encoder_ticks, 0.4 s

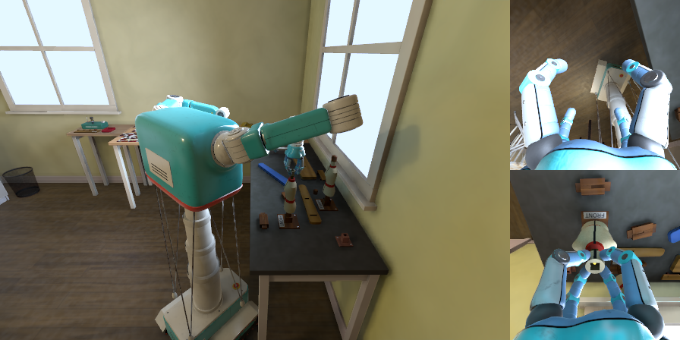R joints 106 80 -106 131 -78 68 -114, 341 -279 282, -2 1 -100, 100 -1 -2, 21, tips 0 -18 122, 18 0 123, 0 16 122, -16 0 123. L joints 69 70 -72 113 -93 81 26, 420 300 214, 1 1 -100, 85 -52 0, 99, tips 0 56 123, 57 0 123, 0 -56 123, -56 0 123. Torso joints 523. Base. Camera -435 -794 754, 64 62 -45, 70 -72 1
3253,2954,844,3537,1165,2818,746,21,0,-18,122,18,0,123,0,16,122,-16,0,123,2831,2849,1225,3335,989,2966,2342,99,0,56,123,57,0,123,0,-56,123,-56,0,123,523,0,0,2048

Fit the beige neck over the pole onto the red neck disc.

3223,2941,834,3539,1127,2794,762,6,0,-2,114,-7,-3,108,2,-5,109,6,-3,110,2831,2849,1225,3335,989,2966,2341,99,0,56,123,56,0,123,0,-56,123,-56,0,123,523,0,0,2048
